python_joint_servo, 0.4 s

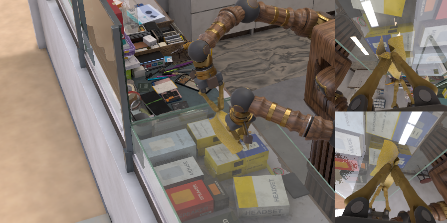R joints 116 10 58 57 -32 -81 -58, 549 -42 216, -19 33 -93, -98 -6 18, 2. L joints 95 27 100 70 -70 -94 -38, 540 104 205, -14 -35 -93, 98 6 -17, 1. Torso joints 318. Camera 1174 1350 1365, -24 -76 -61, -94 34 -5
right.servo_j([2.028, 0.180, 1.013, 0.994, -0.565, -1.411, -1.004])
right.gripper.move(0.002)
left.servo_j([1.662, 0.463, 1.752, 1.224, -1.225, -1.636, -0.660])
left.gripper.move(0.001)
torso.move(0.318)

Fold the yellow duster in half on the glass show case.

right.servo_j([1.971, 0.115, 1.006, 0.830, -0.579, -1.430, -1.079])
right.gripper.move(0.000)
left.servo_j([1.641, 0.410, 1.768, 1.099, -1.291, -1.626, -0.754])
left.gripper.move(0.000)
